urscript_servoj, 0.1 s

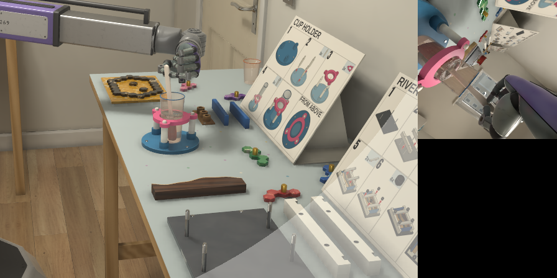R joints 6 86 233 -89 -90 4, 701 -300 185, -69 -72 -2, 72 -69 0, 0, tips 18 37 104, 19 58 104, 7 33 70, -8 29 64, -17 31 56. Torso joints 600. Base. Camera 817 -1889 659, 0 93 -37, 100 2 4
servoj([0.1113, 1.5074, 0.233, -1.5559, -1.5726, 0.0772])
rq_move(255)
set_thumb([0.018, 0.037, 0.104])
set_index([0.019, 0.058, 0.104])
set_middle([0.007, 0.033, 0.070])
set_ring([-0.008, 0.029, 0.064])
set_little([-0.017, 0.031, 0.056])
set_torso([0.600])
set_base([0.000, 0.000, 0.0000])

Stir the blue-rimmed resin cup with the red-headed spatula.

servoj([0.1123, 1.5068, 0.234, -1.5575, -1.5710, 0.0767])
set_thumb([0.017, 0.039, 0.102])
set_index([0.020, 0.052, 0.100])
set_ring([-0.008, 0.029, 0.062])
set_little([-0.017, 0.031, 0.057])
set_base([0.000, 0.000, -0.0001])
